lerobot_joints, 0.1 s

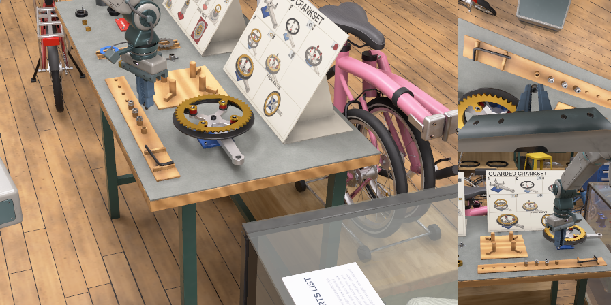R joints -5 24 -2 111 1 45 -17, 525 23 99, 1 0 -100, -32 95 0, 12. Torso joints 519. Base. Camera -69 -1473 985, 40 74 -54, 88 -47 1
{"j1.pos": -4.9, "j2.pos": 24.0, "j3.pos": -2.5, "j4.pos": 110.7, "j5.pos": 1.3, "j6.pos": 45.0, "j7.pos": -16.9, "grip.pos": 11, "t1.pos": 519.4, "forward.pos": 0.0, "left.pos": 0.0, "turn_left.pos": 0.0}

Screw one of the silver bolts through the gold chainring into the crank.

{"j1.pos": 2.2, "j2.pos": 25.6, "j3.pos": 3.6, "j4.pos": 105.5, "j5.pos": -2.0, "j6.pos": 48.7, "j7.pos": -42.8, "grip.pos": 0, "t1.pos": 519.3, "forward.pos": 0.0, "left.pos": 0.0, "turn_left.pos": 0.0}
